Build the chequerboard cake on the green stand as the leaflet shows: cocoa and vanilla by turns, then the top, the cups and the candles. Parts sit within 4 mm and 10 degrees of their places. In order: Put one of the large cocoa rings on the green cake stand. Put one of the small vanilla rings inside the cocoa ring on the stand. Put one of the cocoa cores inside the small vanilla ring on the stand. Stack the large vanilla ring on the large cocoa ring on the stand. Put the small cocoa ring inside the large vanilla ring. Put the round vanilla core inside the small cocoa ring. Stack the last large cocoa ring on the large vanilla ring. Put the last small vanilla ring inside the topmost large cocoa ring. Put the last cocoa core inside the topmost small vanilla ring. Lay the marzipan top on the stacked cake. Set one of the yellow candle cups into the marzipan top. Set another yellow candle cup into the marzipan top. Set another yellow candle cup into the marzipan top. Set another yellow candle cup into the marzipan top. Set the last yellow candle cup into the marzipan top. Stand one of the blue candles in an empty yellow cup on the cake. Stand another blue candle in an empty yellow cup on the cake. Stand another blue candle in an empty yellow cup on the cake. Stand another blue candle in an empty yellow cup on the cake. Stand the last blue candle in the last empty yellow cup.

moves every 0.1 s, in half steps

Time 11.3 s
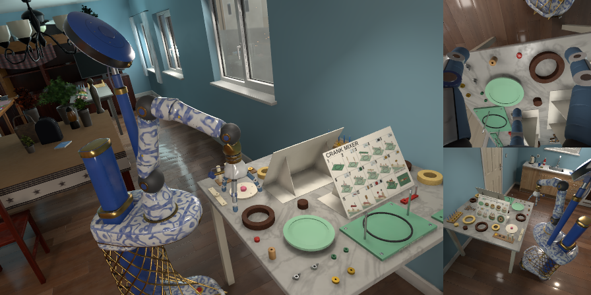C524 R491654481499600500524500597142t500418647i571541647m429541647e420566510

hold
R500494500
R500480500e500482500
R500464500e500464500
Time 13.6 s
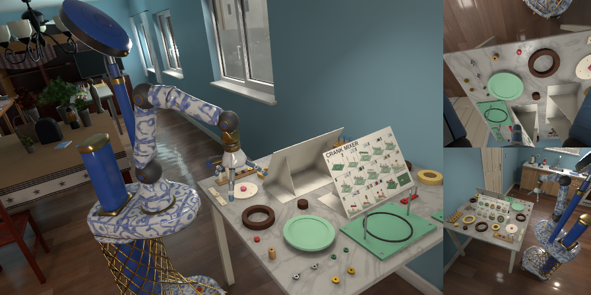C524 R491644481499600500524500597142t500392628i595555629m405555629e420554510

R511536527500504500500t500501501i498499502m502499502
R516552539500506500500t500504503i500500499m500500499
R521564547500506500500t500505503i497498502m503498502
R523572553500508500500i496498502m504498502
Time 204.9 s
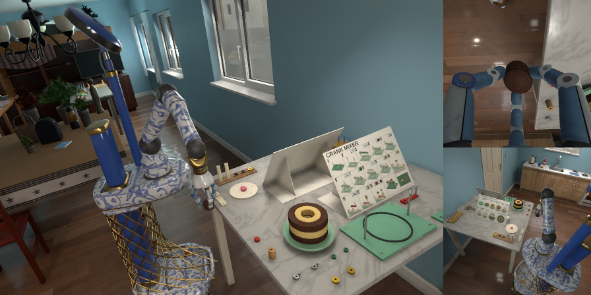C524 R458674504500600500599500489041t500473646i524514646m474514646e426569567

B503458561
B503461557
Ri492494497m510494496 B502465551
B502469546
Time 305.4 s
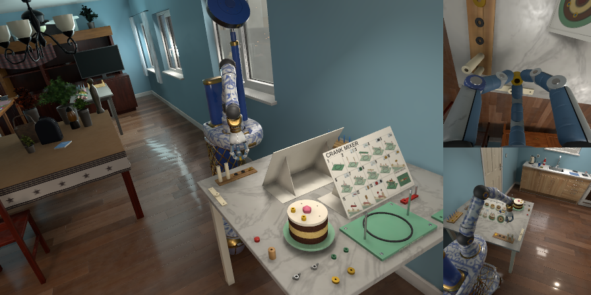C524 R496673596500600500510500400013t500486646i513507646m488507645e495565664

B499493503
B498488506
B497483508
B497478510
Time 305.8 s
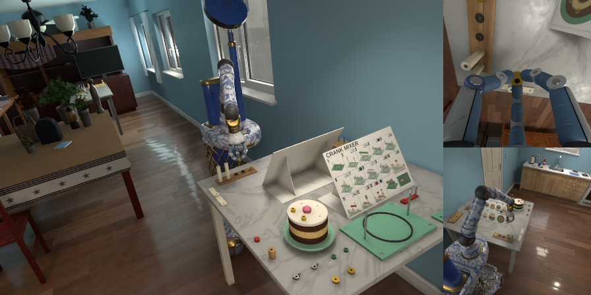C524 R494673595500600500512500401013t500486646i513507646m488507645e492565663

B496473512
B495469514
B495464516
B495460518
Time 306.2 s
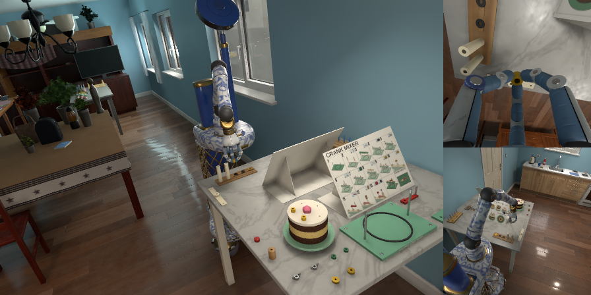C524 R486673591500600500516500401013t500486646i513507646m488507645e481565659

B494457520
B493454521
Ri491494495m508495496 B493452522
B494450523
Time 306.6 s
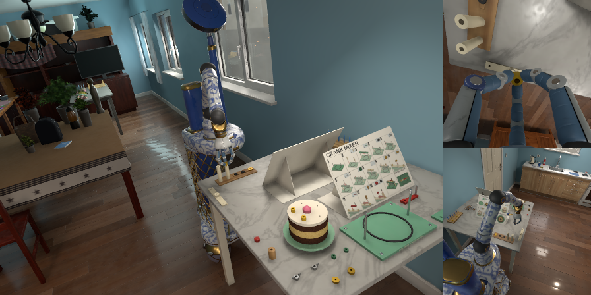C524 R475673586500600500522500402013t500486646i513507646m488507645e467565653

B493447524
B493447524
B493446524
B493446524
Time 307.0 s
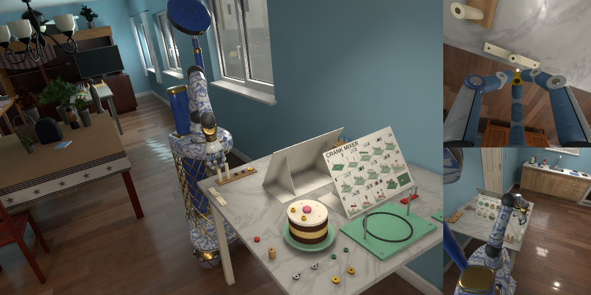C524 R464673578500600500529500404013t500486646i513507646m488507646e450565644

B492445525
B492446524
B493447524
B493449523
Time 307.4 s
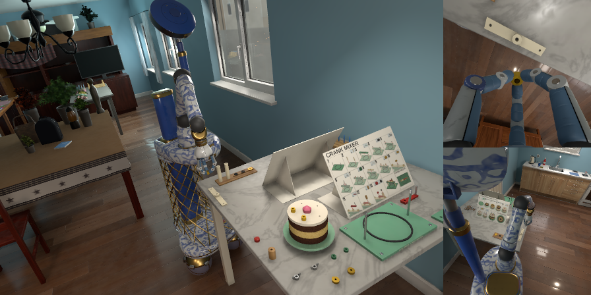C524 R452673569500600500536500407013t500486646i513507646m488507646e433565634

B493452522
B494455521
B494457519
B495461517
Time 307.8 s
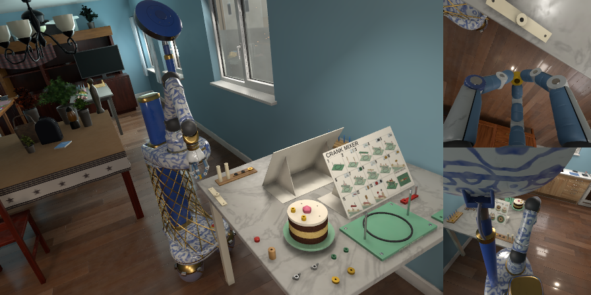C524 R443673560500600500542500409013t500486646i513507646m488507646e420565625

B495465516
B495469514
B496473512
B497478510
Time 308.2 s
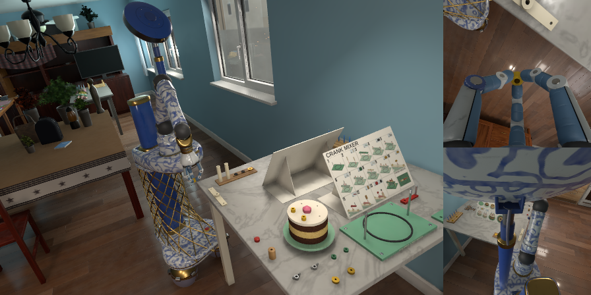C524 R436673554500600500546500411013t500486646i513507646m488507646e411565618

B498483508
B498488506
B499493503
hold
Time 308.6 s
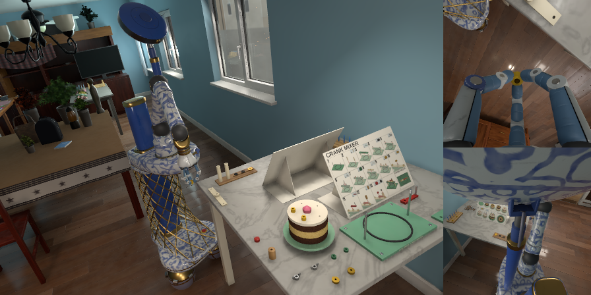C524 R434673552500600500547500412013t500486646i513507646m488507646e407565615

hold
hold
hold
hold
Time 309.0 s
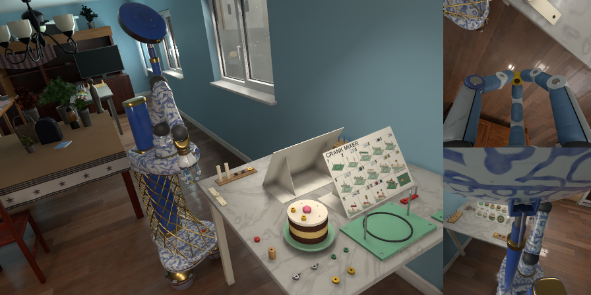C524 R434673552500600500547500412013t500486646i513507646m488507646e407565614

hold
B500499501
B502495505
B504489511
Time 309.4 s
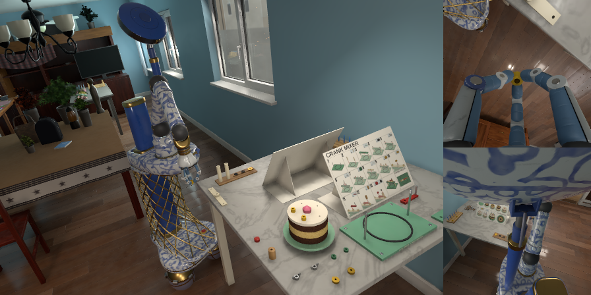C524 R435672551500600500548500412013t500486646i513507646m488507646e407565614

Ri490494495m507494496 B506483518
B508477525
B510471532
B512465538
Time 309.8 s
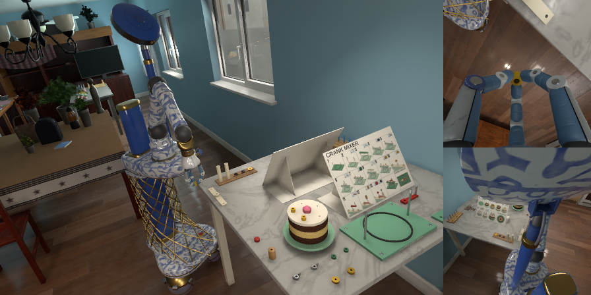C524 R440673546500600500555500417013t500485646i512507646m487506646e407565607

B515460543
B517455549
B519449555
B521446559
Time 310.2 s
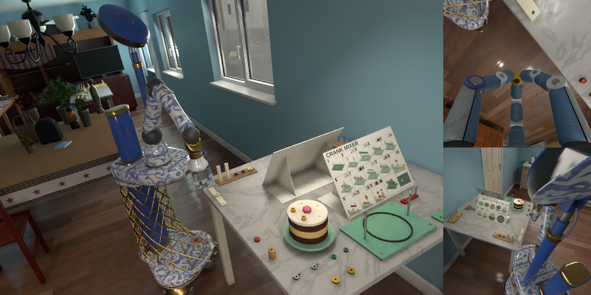C524 R450673537500600500568500426013t500485646i512507646m487506646e408565593

B522443562
Rt500508496i492494495m508496496 B524439567
B525436569
B526434571
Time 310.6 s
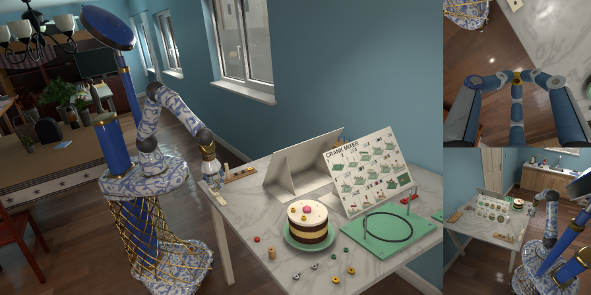C524 R466673527500600500581500441013t500485646i512507646m488507646e413565574

B526434572
B527433574
B527433573
B526434572
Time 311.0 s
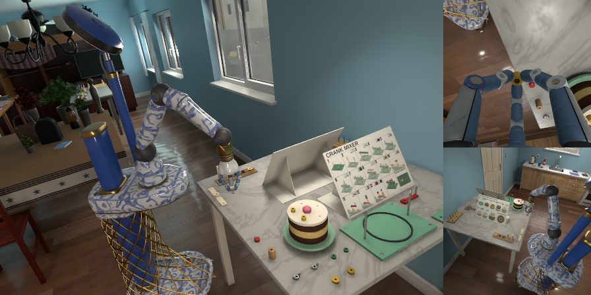C524 R485673521500600500592500461013t500486646i512507646m488507646e423565556

B526435571
B526436570
B524437568
B523440565
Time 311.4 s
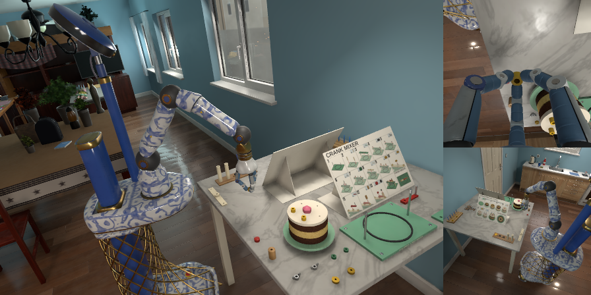C524 R503673519500600500598500481013t500486646i512507646m488507646e436565540

B522444561
B520448556
B518452552
B516457546
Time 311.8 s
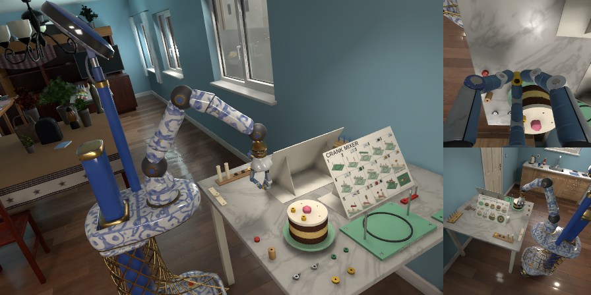C524 R518673521500600500600500498013t500486646i512507646m488507646e449565529

B514461541
B512467535
B510473529
B507480522
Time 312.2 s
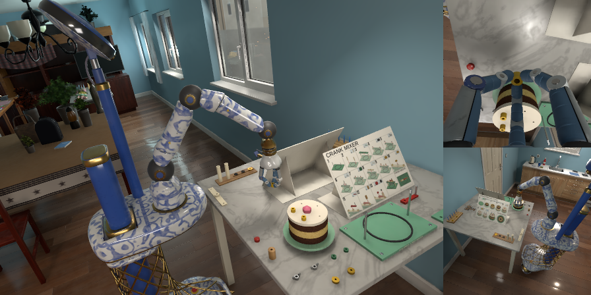C524 R527673523500600500600500508013t500486646i512507646m488507646e458565524

B505486516
B502492509
hold
hold
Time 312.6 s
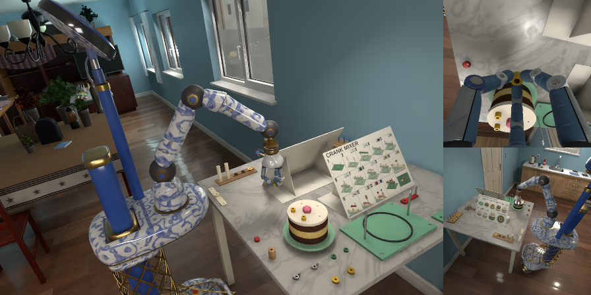C524 R529673523500600500600500510013t500486646i512507646m488507646e461565523

hold
hold
hold
hold
R513494483
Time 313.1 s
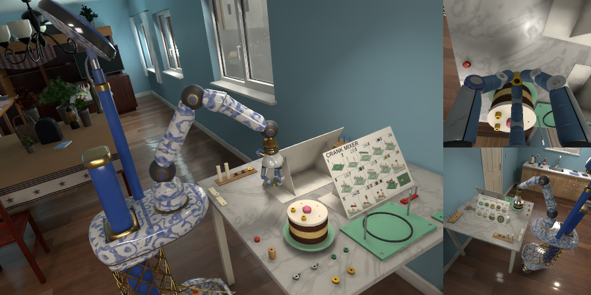C524 R529673523500600500600500510013t500486646i512507646m488507646e460565523

R526490463
R541486442
R550480427
R556478417
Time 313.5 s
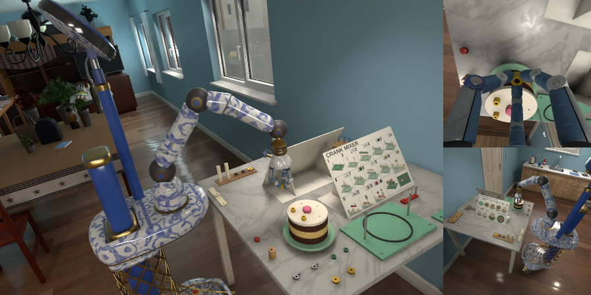C524 R537669512500600500600500510013t500486646i512507646m488507646e466569518

R557480413
R561482411
R559486411
R557494411
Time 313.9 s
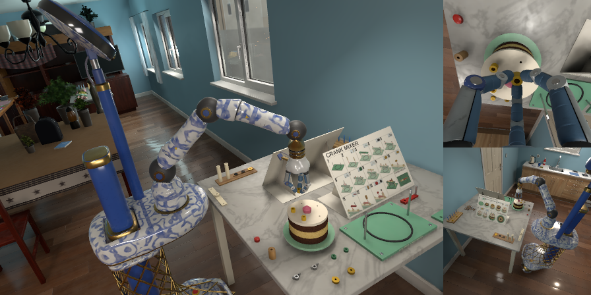C524 R551665493499600501600501510013t500486646i512507646m488507646e475578510

R555504411
R548524421
R539542438
R524546463
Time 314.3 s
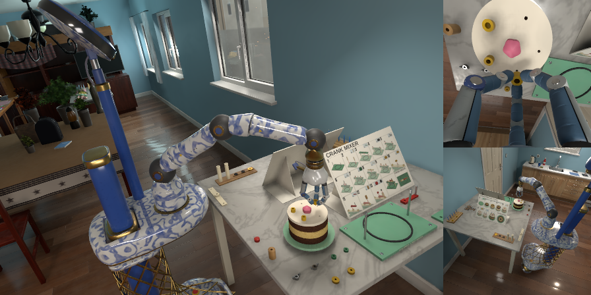C524 R561670476499600501600501510013t500486646i512507646m488507646e485594500

R511542483
R502524496
hold
hold
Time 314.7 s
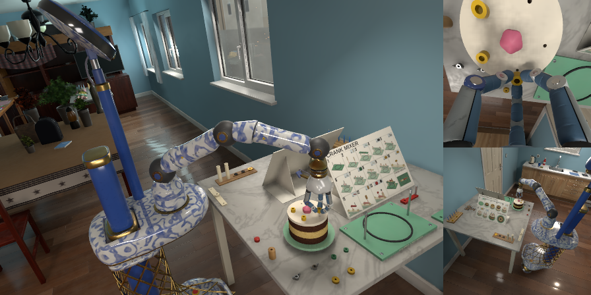C524 R563676474500600500600500510013t500486646i512507646m488507646e487597498

hold
R502504502
R502506502
R500508500
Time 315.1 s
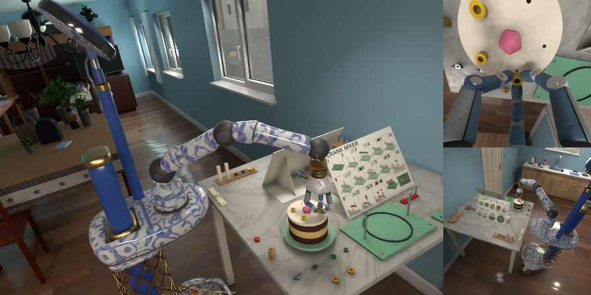C524 R563676474500600500600500510013t500486646i512507646m488507646e487598498

R500508500
R500510500
R500510500
R500510500
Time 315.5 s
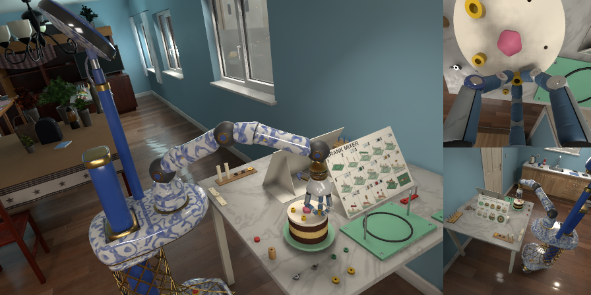C524 R563679474500600500600500510013t500486646i512507646m488507646e487598498

R500510500
R500510500
R500510500
R500506498
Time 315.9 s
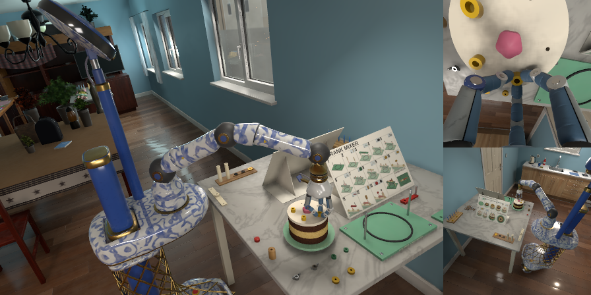C524 R563681474500600500600500510013t500486646i512507646m488507646e488599498

hold
R500500498
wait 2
Rt500506497i494495496m506497497
Rt500502499i498498499m502499499
